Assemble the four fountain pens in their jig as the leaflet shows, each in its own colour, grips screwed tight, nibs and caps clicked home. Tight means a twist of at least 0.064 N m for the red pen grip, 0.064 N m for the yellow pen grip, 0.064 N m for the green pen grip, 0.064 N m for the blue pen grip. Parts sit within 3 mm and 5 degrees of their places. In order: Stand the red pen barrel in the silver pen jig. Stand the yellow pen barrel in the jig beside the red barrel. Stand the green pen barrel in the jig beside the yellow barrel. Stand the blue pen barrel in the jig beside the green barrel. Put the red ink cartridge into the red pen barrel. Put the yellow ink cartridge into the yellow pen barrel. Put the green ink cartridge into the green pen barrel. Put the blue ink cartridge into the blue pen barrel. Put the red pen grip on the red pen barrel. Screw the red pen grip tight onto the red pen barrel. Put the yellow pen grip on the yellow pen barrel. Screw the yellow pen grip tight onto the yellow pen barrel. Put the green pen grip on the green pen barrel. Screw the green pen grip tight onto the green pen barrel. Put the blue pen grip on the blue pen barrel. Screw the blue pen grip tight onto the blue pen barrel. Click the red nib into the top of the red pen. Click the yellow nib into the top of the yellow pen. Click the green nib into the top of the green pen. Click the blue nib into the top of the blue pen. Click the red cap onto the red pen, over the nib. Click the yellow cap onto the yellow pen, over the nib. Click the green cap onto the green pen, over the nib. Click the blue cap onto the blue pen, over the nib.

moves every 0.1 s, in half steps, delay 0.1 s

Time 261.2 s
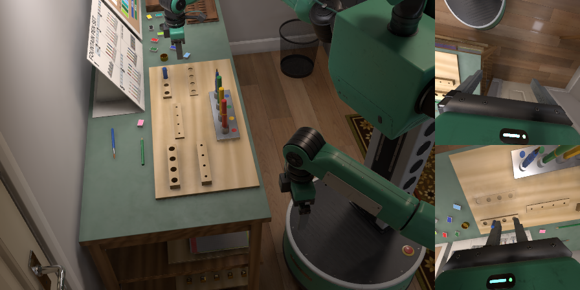C547 R457764607500600499509499400028e532711662 L537749425500600500510500401110e614713374

R434550560
R441560554
R454570542
R475572522
R491564507
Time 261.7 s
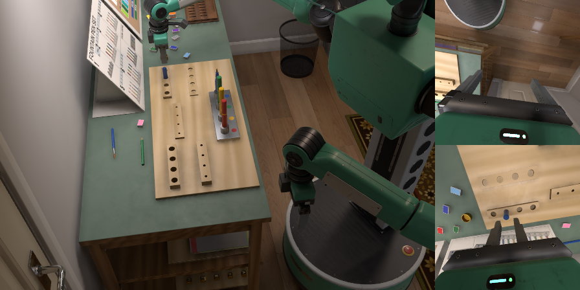C547 R441780621500600499509499400028e526715659 L537749425500600500510500401110e614713374

R502538499
hold
R504498499501500502500
hold
R502502499
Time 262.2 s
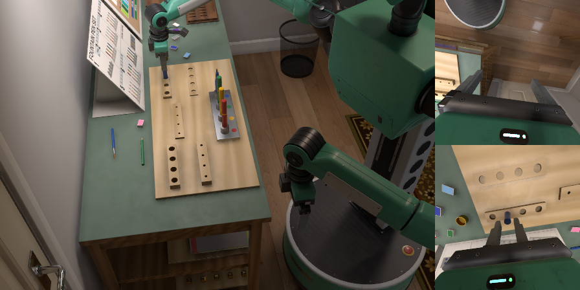C547 R441787621499600500509500400028e525716658 L537749425500600500510500401110e614713374

R502520499
R502536499
R502532499
R502520499
hold
